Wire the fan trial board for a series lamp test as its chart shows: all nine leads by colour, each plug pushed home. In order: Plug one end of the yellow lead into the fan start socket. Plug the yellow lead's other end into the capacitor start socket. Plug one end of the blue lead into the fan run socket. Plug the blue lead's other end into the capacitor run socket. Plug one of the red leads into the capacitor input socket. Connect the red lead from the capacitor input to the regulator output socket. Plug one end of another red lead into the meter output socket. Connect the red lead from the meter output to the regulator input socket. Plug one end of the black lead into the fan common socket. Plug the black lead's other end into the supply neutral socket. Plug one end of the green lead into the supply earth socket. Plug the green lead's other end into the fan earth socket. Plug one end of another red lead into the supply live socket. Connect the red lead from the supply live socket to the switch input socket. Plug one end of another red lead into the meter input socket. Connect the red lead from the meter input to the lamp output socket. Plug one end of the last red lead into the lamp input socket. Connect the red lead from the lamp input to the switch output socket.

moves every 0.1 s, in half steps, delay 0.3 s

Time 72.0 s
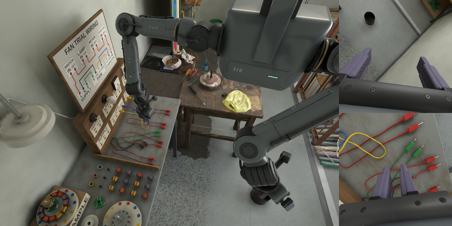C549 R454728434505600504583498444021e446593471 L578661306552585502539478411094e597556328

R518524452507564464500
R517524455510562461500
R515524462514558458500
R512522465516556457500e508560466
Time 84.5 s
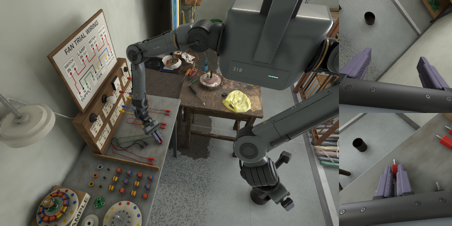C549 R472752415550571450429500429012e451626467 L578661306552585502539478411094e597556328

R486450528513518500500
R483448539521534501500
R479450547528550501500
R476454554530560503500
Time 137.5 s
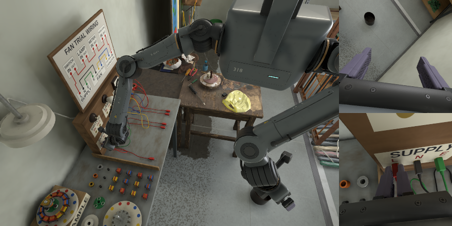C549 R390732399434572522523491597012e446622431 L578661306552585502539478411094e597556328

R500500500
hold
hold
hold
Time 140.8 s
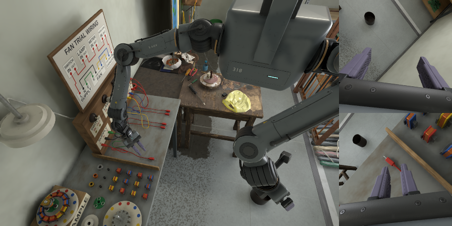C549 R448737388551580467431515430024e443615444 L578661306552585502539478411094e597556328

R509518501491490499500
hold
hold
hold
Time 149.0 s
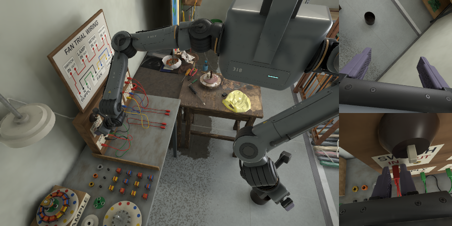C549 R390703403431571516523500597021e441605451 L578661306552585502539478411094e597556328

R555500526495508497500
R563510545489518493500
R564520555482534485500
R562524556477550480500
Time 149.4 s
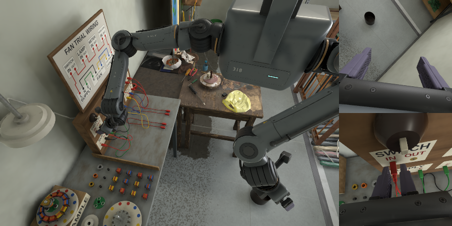C549 R394702404431571516523500597021e442605452 L578661306552585502539478411094e597556328

R562526556476560478500
R562526556478564478500
R563528557481564481500
R565530559484564482500
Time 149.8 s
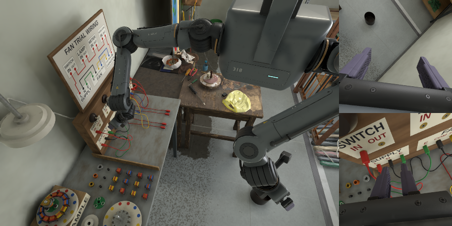C549 R408705415443579522546509588024e442603457 L578661306552585502539478411094e597556328

R568532560486564483500
R568530560491562484500
R569530557493562485500
R569532557493564485500
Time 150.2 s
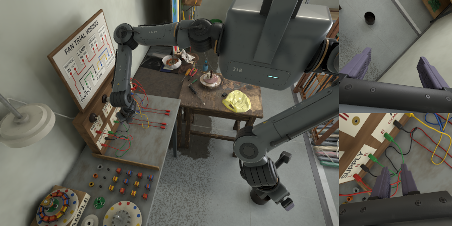C549 R422712427468590530583511555024e443601462 L578661306552585502539478411094e597556328

R568532556496564487500
R567530556500562487500
R566532554502562487500
R565532552501564485500
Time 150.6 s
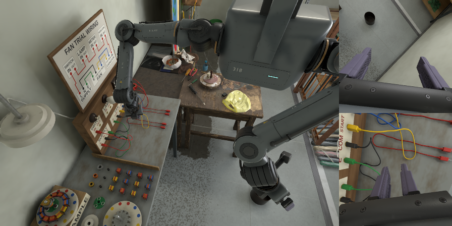C549 R437719440494594533599503510024e444599467 L578661306552585502539478411094e597556328

R563532551503564484500
R560532550508564485500
R557532545512566484500
R553532542513566481500
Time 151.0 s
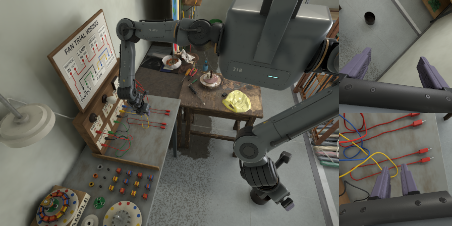C549 R452726452519593531592494462024e445599470 L578661306552585502539478411094e597556328

R548532539516564478500
R541530537520564477500
R535528529520558477500e498542475
R529528524520550479500
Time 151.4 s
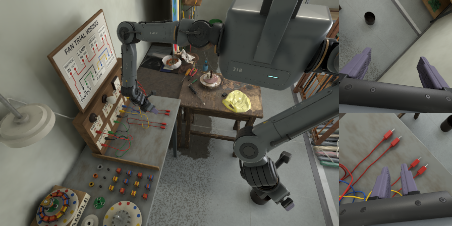C549 R465733462544587522562489422024e446601470 L578661306552585502539478411094e597556328

R519530515516536484500
R516528516511522488500
R509518508504510494500
hold
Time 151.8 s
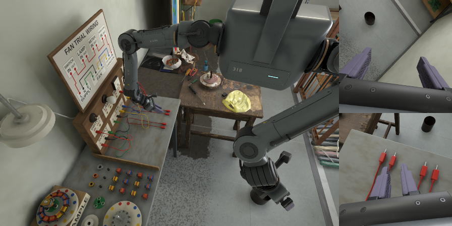C549 R473740469566575510521495402024e445611465 L578661306552585502539478411094e597556328

hold
hold
R516512503500498500500
R532522508500494500500
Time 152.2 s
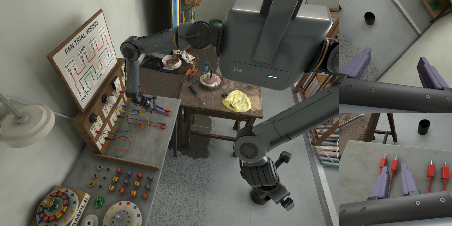C549 R475744471571570507510500401024e446617463 L578661306552585502539478411094e597556328

R534528508
R523528505
R511526501501500502500
R506518500501500502476
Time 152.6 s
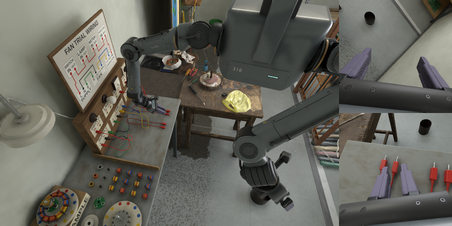C549 R478746472570571508512499401024e447619462 L578661306552585502539478411094e597556328

R502508499
hold
hold
R500500500
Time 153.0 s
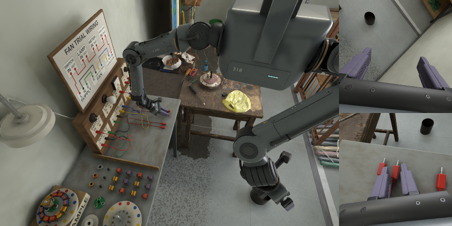C549 R482751472570571509513500401024e448623461 L578661306552585502539478411094e597556328

hold
R500498500
R496480499
R491460499496496501500
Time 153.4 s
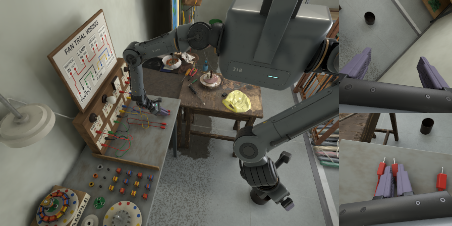C549 R482751472570571509513500401012e448623461 L578661306552585502539478411094e597556328

R483450499485480507500
R477450499473462515500
R472454499466450519500
R468458500464442520500
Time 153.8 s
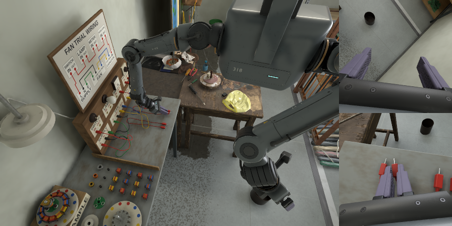C549 R481747472569572509514499401012e447619463 L578661306552585502539478411094e597556328

R464460499464438520500
R459460497467436521500
R454460496471436522500
R451458497476434523500
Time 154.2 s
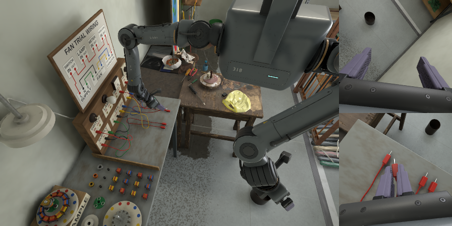C549 R475737472555583513549481415012e446603470 L578661306552585502539478411094e597556328

R447458498480432523500e521446537
R444458497483432525500e525454538
R442458496487432523500e522452529
R440458496491432524500e519452521
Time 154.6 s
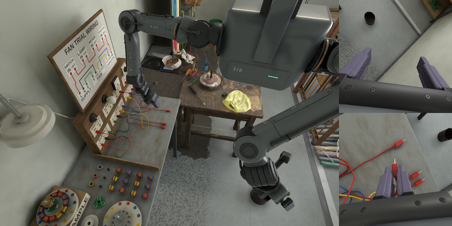C549 R465728471532593515586477454012e449590479 L578661306552585502539478411094e597556328

R436458496496432527500e521458520
R436460496499432528500
R436460498505432528500
R434462496510432530500
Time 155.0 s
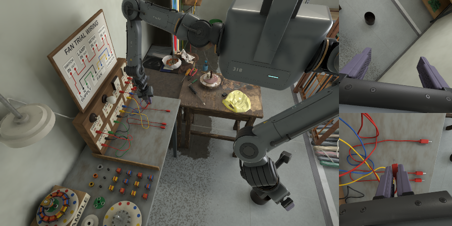C549 R452718471507599516600492506012e454579485 L578661306552585502539478411094e597556328

R436466496515434533500
R437468495519436534500
R438472497526440534500
R440478496532442534500
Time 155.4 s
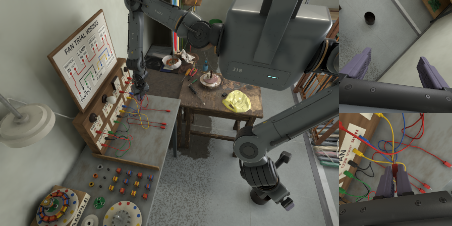C549 R438709470477596515583511555012e458572488 L578661306552585502539478411094e597556328

R446484496536450533500
R451490499535460529500
R454500500525472519500
R459510503514486512500
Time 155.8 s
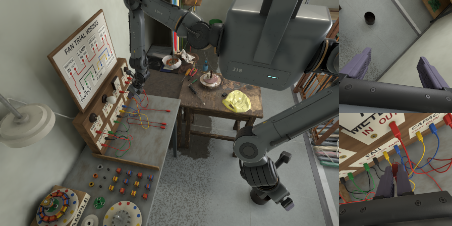C549 R424703469448584514545513588012e457570486 L578661306552585502539478411094e597556328

R473508502506494506500
hold
hold
hold
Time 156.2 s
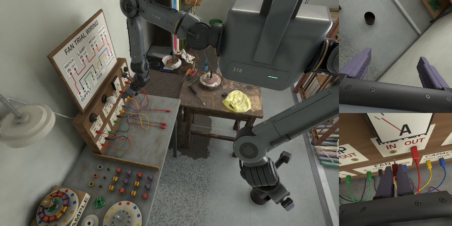C549 R414703469432571516524501597012e453576482 L578661306552585502539478411094e597556328

R499500503
R495500504
R489500506
R483500506
R478498505
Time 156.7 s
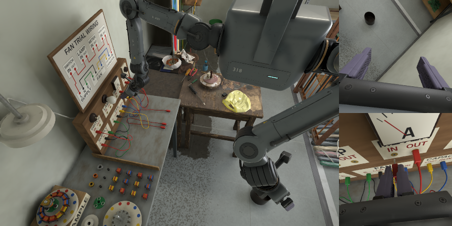C549 R413703469431571516523500597012e452576482 L578661306552585502539478411094e597556328

R478498503e506500511
R466496507e502502506
R461494509
R471494507
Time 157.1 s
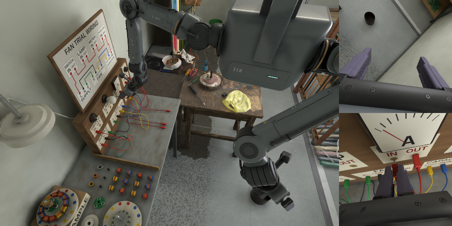C549 R410703470432571516523500597012e453576482 L578661306552585502539478411094e597556328

hold
R478494505
hold
R480494504
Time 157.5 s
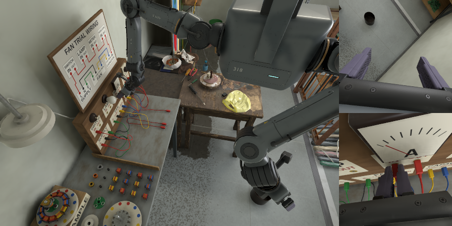C549 R407703471433572516523500597012e453576483 L578661305552585502539478411094e597556327

R488496502
R498498501500500506514
R500500500501500504509
hold
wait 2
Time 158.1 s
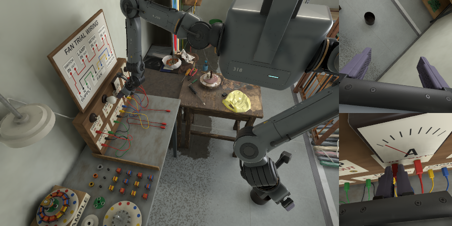C549 R407703471432572516523500597012e453576482 L578661306552585502539478411094e597556328

hold
R504498499500500500503
R518490498
R537484497498502501500
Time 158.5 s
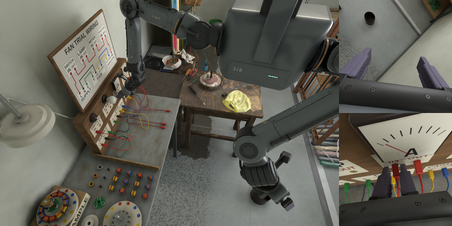C549 R407703471432571516523500597021e453576482 L578661306552585502539478411094e597556328

R558488498492506494500
R571498500485512486500
R571508504476526476500
R568518508470540466500e525476526
